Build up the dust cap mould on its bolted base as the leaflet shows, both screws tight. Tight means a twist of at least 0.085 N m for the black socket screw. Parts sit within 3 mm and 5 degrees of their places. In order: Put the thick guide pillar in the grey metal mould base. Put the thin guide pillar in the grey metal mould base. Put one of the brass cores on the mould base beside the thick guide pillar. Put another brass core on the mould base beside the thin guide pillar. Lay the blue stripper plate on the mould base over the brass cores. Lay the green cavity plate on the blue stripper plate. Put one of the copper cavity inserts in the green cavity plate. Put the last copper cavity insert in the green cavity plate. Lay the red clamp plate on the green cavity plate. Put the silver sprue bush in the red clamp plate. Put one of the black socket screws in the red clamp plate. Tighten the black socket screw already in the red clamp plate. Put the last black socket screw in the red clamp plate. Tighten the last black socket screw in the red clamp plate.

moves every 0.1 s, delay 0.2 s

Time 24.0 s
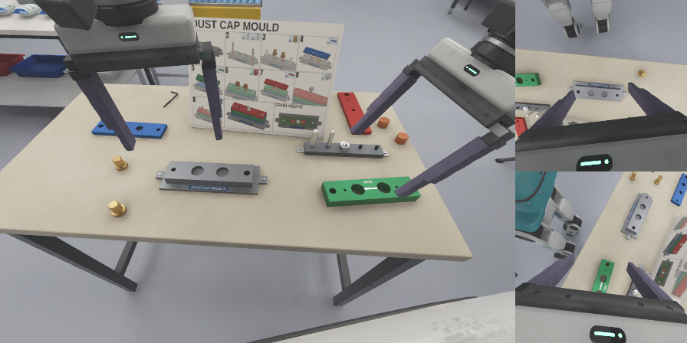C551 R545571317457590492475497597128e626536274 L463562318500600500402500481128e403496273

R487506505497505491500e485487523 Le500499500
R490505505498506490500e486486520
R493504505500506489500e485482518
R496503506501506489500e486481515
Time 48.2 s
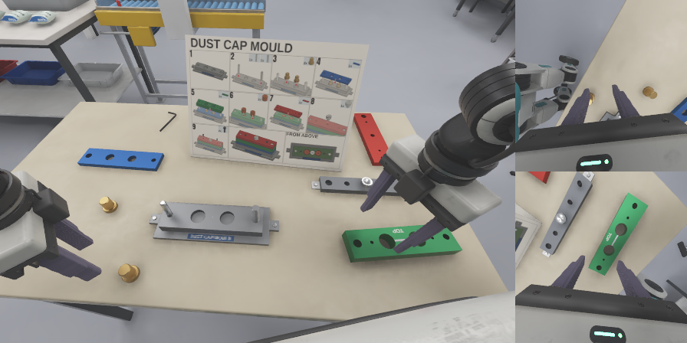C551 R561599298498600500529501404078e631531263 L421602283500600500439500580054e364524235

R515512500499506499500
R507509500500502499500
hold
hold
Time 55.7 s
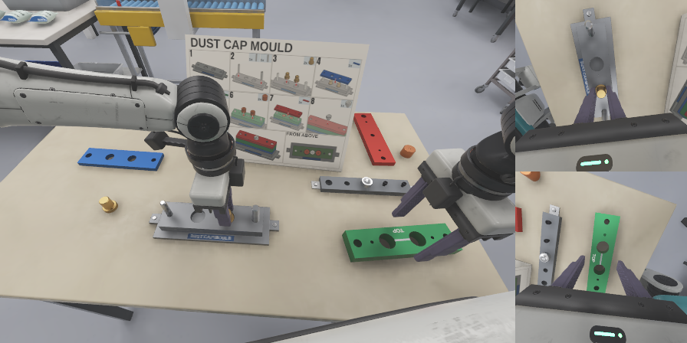C551 R571604297500600500509500400078e633536255 L480607308500600500505500600034e410521286

L500498500500500500520
L500490500
L500480500
L497471500
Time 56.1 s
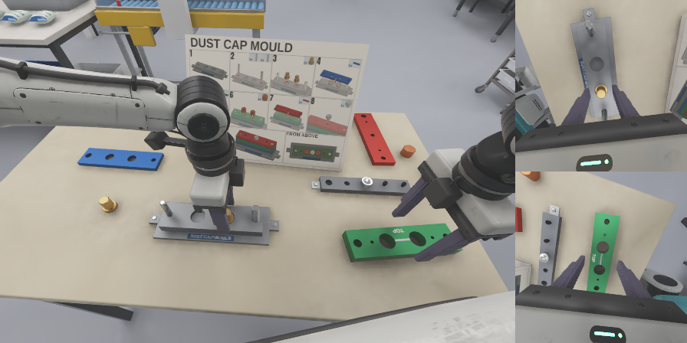C551 R571604297500600500509500400078e633536255 L480605308500600500505500600054e410520286

L492466501e492481492
L480473503
L467484505
L455494507
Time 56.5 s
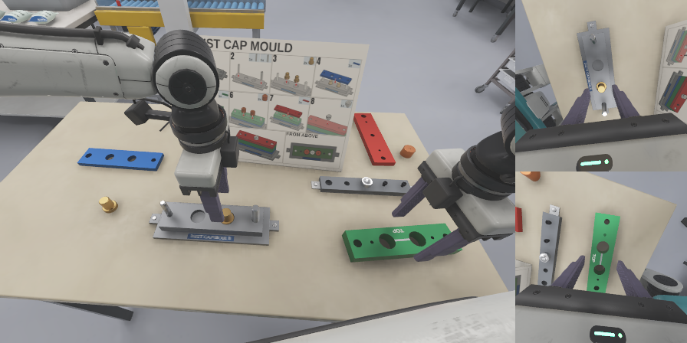C551 R570604297500600500509500400078e633536255 L475593308500600500505500600054e405514283

L448499508e464503477
L445501508e464504474
L444501508e467505473
L444503508
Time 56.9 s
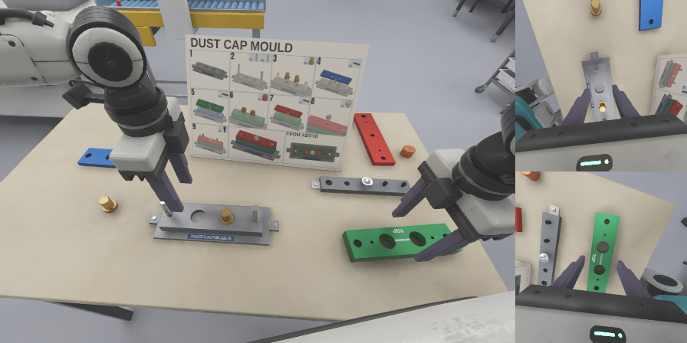C551 R571604297500600500509500400078e633536255 L453591311501600500505500600054e389515272

L445505508
L445509508
L447512508e482509478
L451513507e486507481
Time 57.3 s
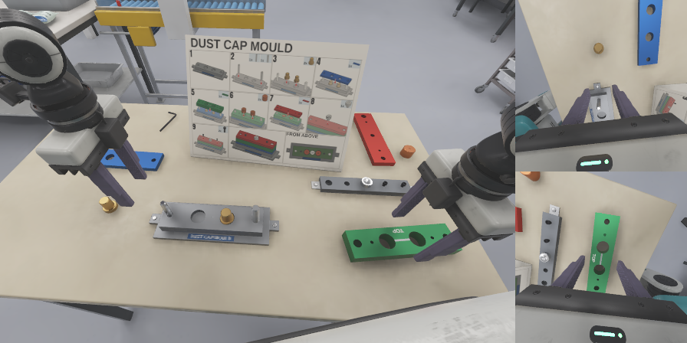C551 R571604297500600500509500400078e633536255 L428593314501600500505500600054e377520260

L458513506e490507486
L472514504
L486514502
L495509501
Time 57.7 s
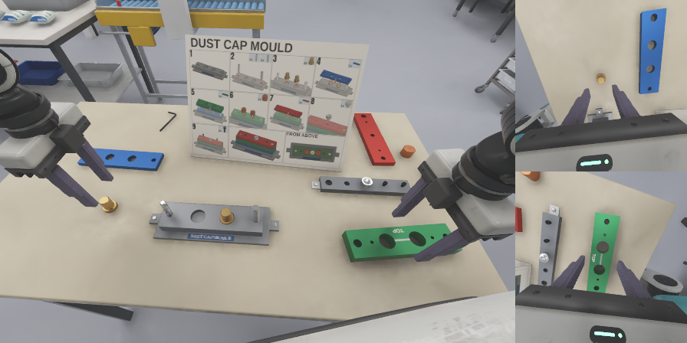C551 R571604297500600500509500400078e633536255 L411599317501600500505500600054e372522253

hold
hold
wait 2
L500510500
L500520500
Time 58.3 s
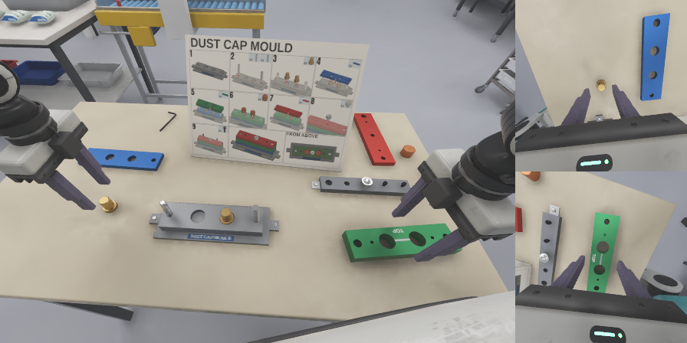C551 R571604297500600500509500400078e633536255 L409602317500600500505500600054e371524252

L500523501
L500521500
L500513500
hold
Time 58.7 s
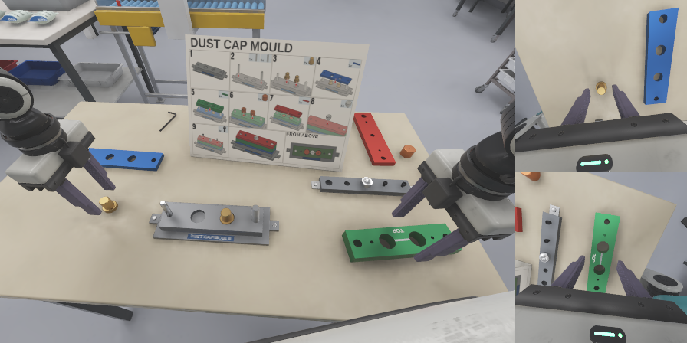C551 R571604297500600500509500400078e633536255 L409609317500600500505500600054e372527253

hold
L501499500500500500460
L500499500500500500460
L500500500500500500460
L500500500
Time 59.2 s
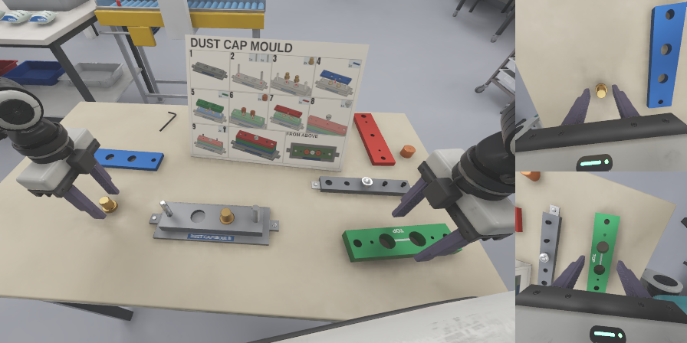C551 R571604297500600500509500400078e633536255 L409612317500600500505500600054e372528254

L500500500500500500460
L500500500500500500470
hold
hold
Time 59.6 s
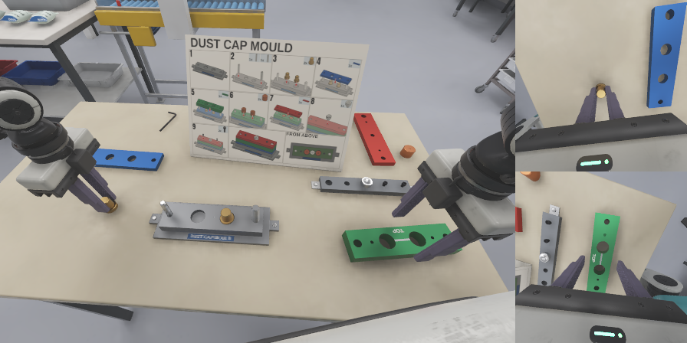C551 R571604297500600500509500400078e633536255 L409612317500600500505500600021e372528254

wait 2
L502491500
L505480499
L516473497e503485502
L529470495e507484508
L539468494e511484513
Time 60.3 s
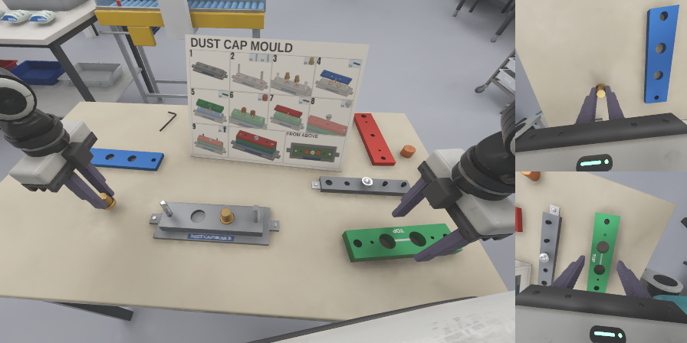C551 R571604297500600500509500400078e633536255 L412605317500600500505500600021e372525254

L544469493
L548473492
L550477491
L553485491e525486524
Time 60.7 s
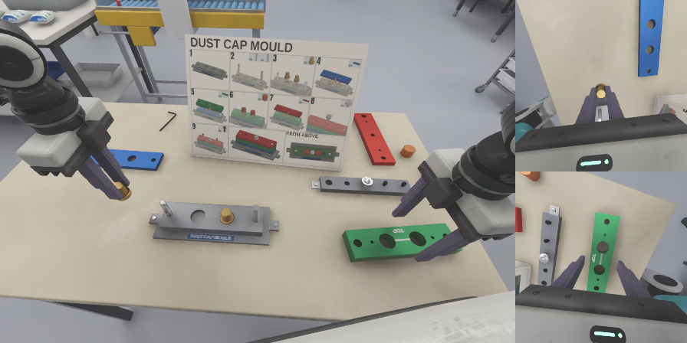C551 R571604297500600500509500400078e633536255 L432591314500600500505500600021e378518261

L553493491e528488525
L548501492e528494524
L540509493e524500520
L529522495e517508516
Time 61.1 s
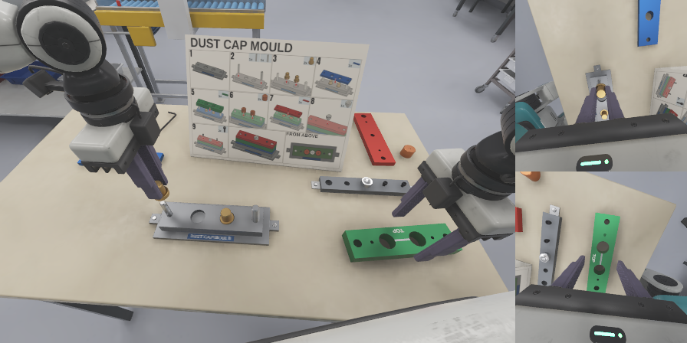C551 R570604297500600500509500400078e633536255 L454588310499600500505500600021e390513272

L518533497e512514513
L509530499
L503521499
L501511500
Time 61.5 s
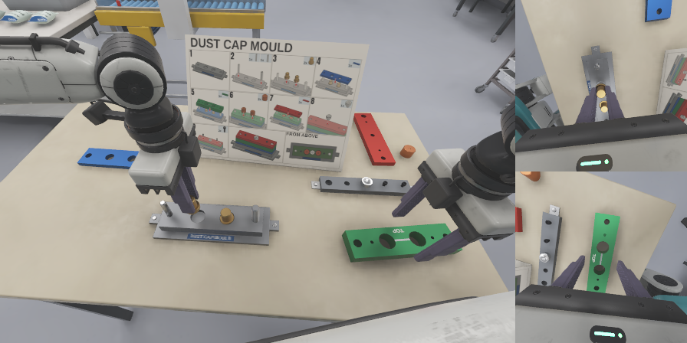C551 R571604297500600500509500400078e633536255 L463598308500600499505501600021e396516278

hold
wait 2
L500500500
L500502500
L500503500
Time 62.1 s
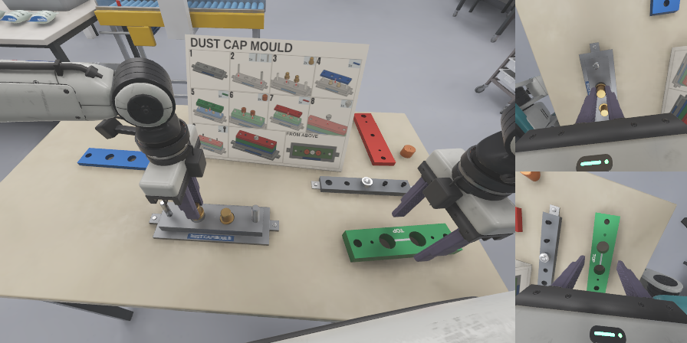C551 R571604297500600500509500400078e633536255 L464602308500600500505500600021e397519279

L500504500
L500504500
L500503500
L500503500
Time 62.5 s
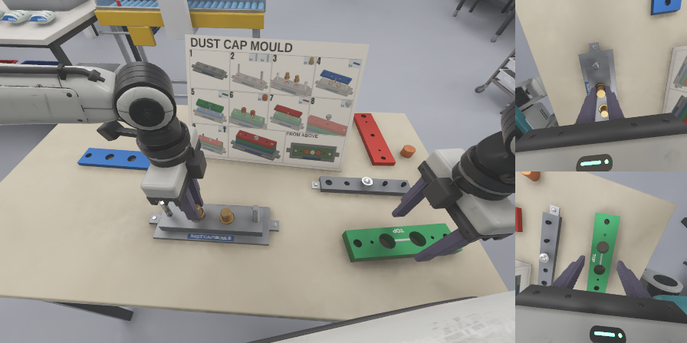C551 R571604297500600500509500400078e633536255 L464604308500600500505500600021e397521279

L500505500
L500505500
L500504500
L500503500
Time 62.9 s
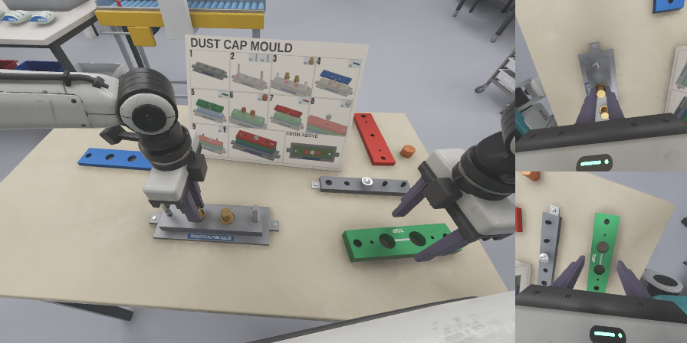C551 R571604297500600500509500400078e633536255 L464606308500600500505500600021e397522279

hold
hold
L500501500500500500513
hold
hold
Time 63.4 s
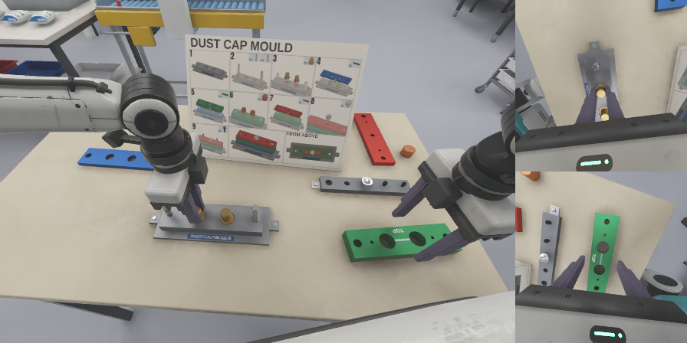C551 R571604297500600500509500400078e633536255 L464607308500600500505500600021e397522280

hold
hold
hold
L500494500500500500540
L500485500500500500540
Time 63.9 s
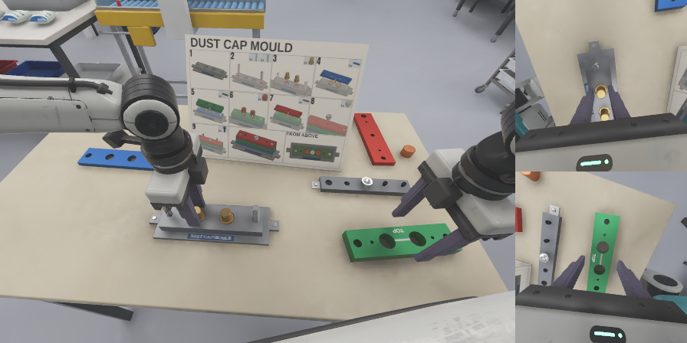C551 R571604297500600500509500400078e633536255 L464607308500600500505500600034e397522280

L499475501501498500523
L497467503500495500500e498481494
L491469507500487500500
L484479513500475500500
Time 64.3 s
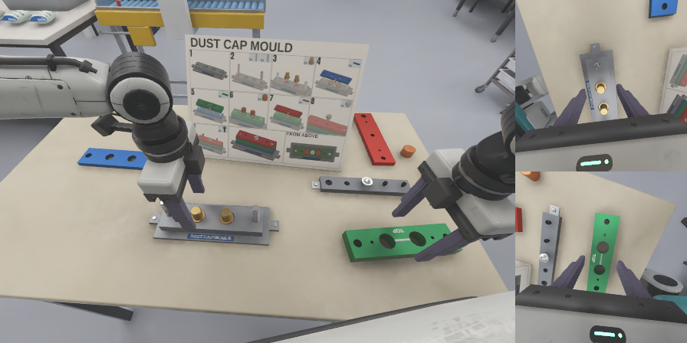C551 R571604297500600500509500400078e633536255 L463597309500600500502500600078e396517278

L478490516499467500500
L475497518500464500500
L474500519500464501500e492497493
L475501519500464500500e494497494
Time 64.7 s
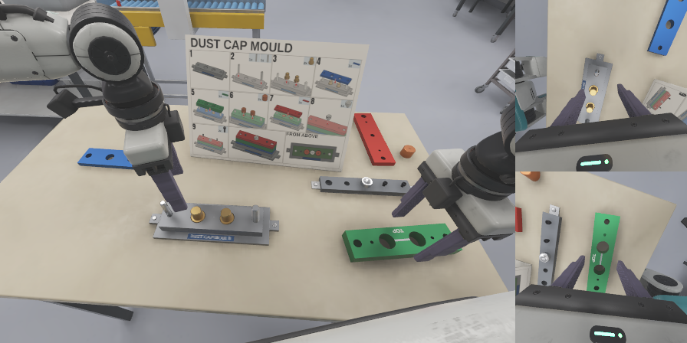C551 R571604297500600500509500400078e633536255 L454591315500600500456500590078e392514274

L475502519500465500500e495498495
L475503519500465500500
L475503519500464500500
L475505519500464501500
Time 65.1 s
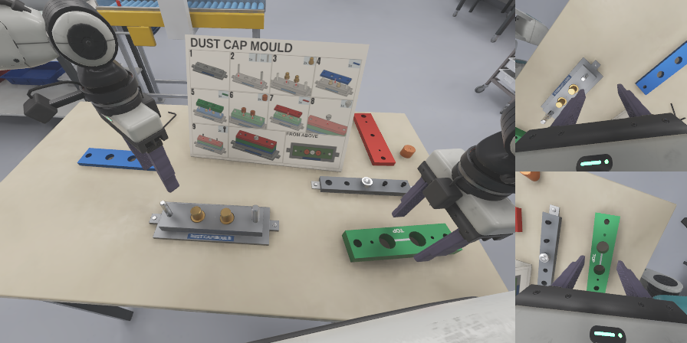C551 R571604297500600500509500400078e633536255 L443592324501600500415501553078e390514272

L475506519500465501500
L476507519501465500500e499502500
L475508519501465500500e500500500
L475507518501465501500
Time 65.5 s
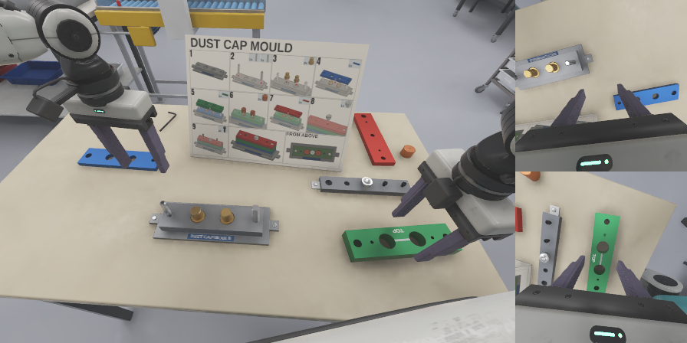C551 R571604297500600500509500400078e633536255 L432594332500600500400500500078e389516272

L476508518500464501500
L476508519500464500500
L476508519500465500500
L476508518501465500500e505505506
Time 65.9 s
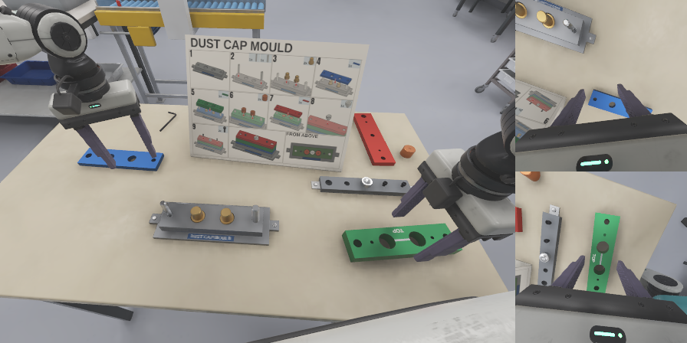C551 R571604297500600500509500400078e633536255 L420598341500600499415500447078e390518273

L476508518501465501500e507503506
L476508519501465501500
L476508518501465500500
L478508517501467500500
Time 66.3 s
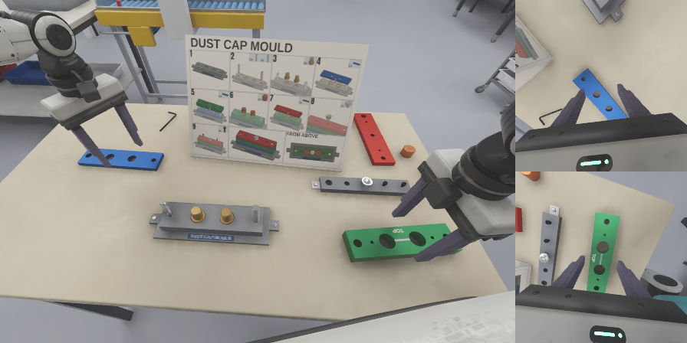C551 R571604297500600500509500400078e633536255 L409601349500600500456500410078e393521277

L482509514500476500500
L489512509500488500500
L494511504501496501500
L498505502501499501500
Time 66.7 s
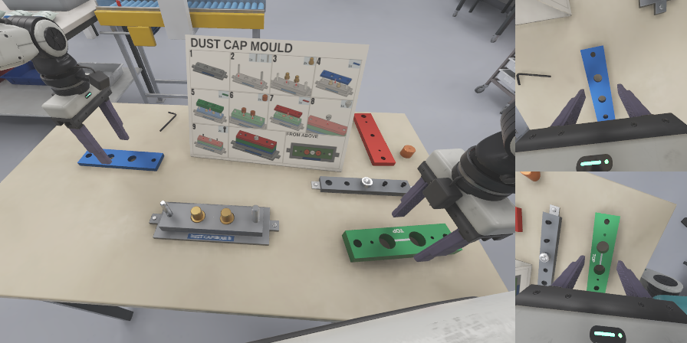C551 R571604297500600500509500400078e633536255 L401606354501600499491499400078e397527281

hold
hold
hold
L499508500
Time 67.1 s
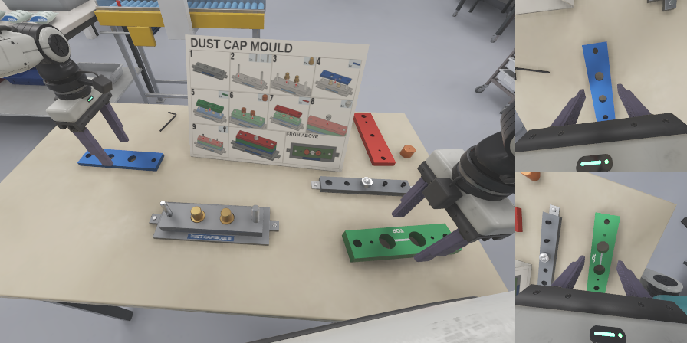C551 R571604297500600500509500400078e633536255 L401607355500600500492500400078e397527281

L500516500
L500519500
L500516500
L500509500
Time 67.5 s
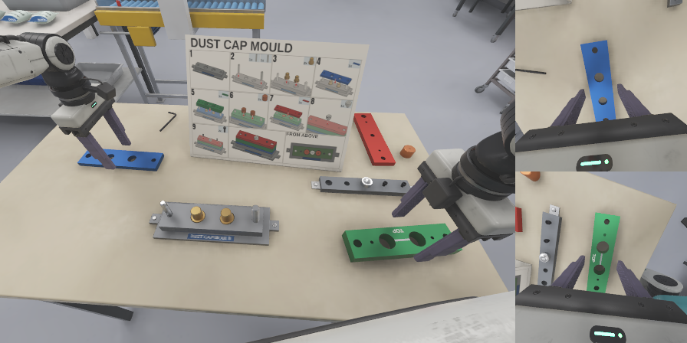C551 R571604297500600500509500400078e633536255 L401613355500600500492500400078e398530281

L500503500
hold
L500500500500500500460
L500500500500500500460
L500500500500500500460
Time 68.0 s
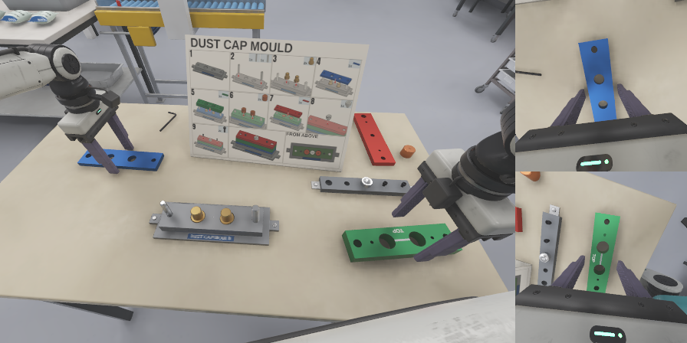C551 R571604297500600500509500400078e633536255 L401615355500600500492500400078e398532281

L500500500500500500460
L500500500500500500490
L500500500500500500490
L500500500500500500490
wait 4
L502490499e499490498
L504480497500502500500
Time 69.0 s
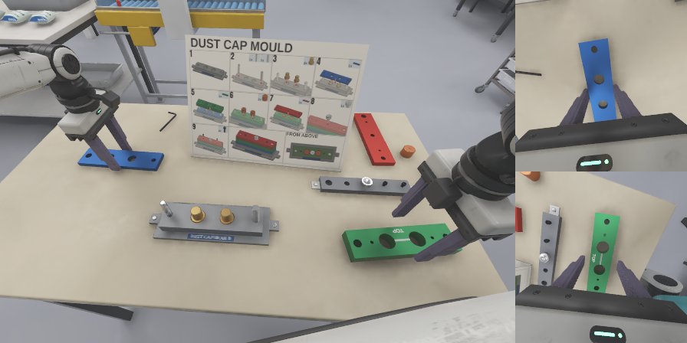C551 R571604297500600500509500400078e633536255 L401615355500600500492500400057e398532281

L511475493500513500500
L519477487500525500500
L524479484500532500500
L526480483500535500500e491485491
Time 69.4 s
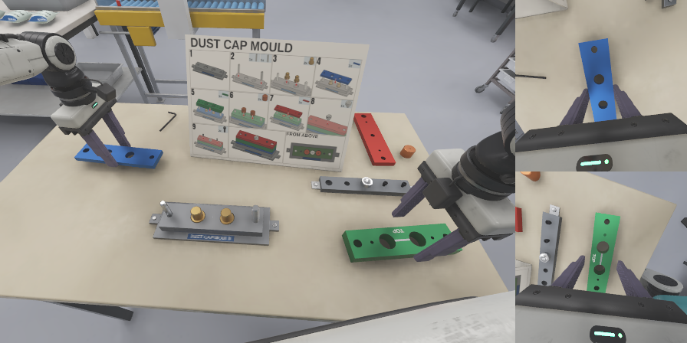C551 R571604297500600500509500400078e633536255 L405608352500600500478500402057e395525278

L526482483499536500500e495484492
L526483482499536500500
L526483482499536499500
L527483481499536499500
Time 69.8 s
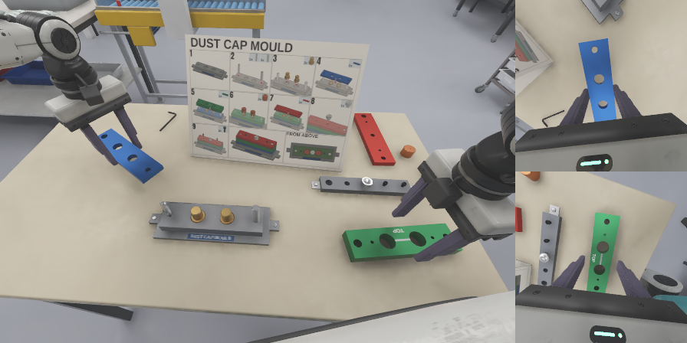C551 R571604297500600500509500400078e633536255 L416600345499600501430500428057e391518274

L527485481500536500500e499491497
L528488481500536500500e501491498
L529490481499537500500e502495500
L529492480499537500500e503496501
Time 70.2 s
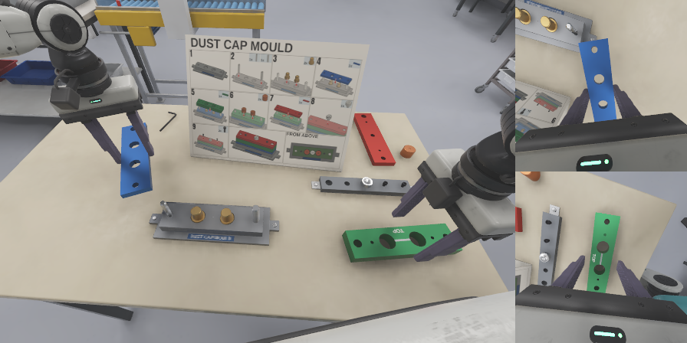C551 R571604297500600500509500400078e633536255 L428593337500600501403500478057e390515272

L529495480500536500500e503496501
L529496480500536500500e504498503
L530497480499536500500e506499505
L530499480499536500500e507499505
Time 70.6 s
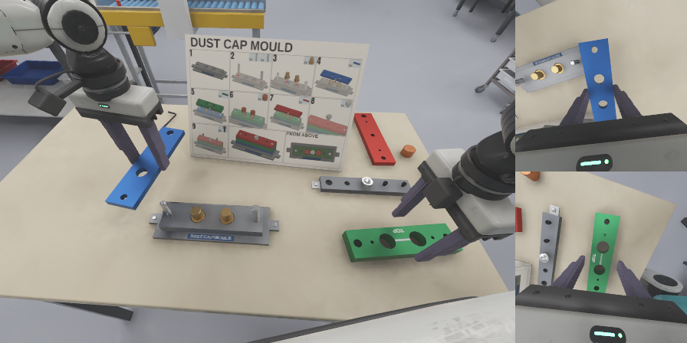C551 R571604297500600500509500400078e633536255 L440591329499600500404499528057e391513273

L530499480500536500500e508500506
L529499480500536500500e508500506
L529499480499537499500e510500507
L529499480499536500500e512500508
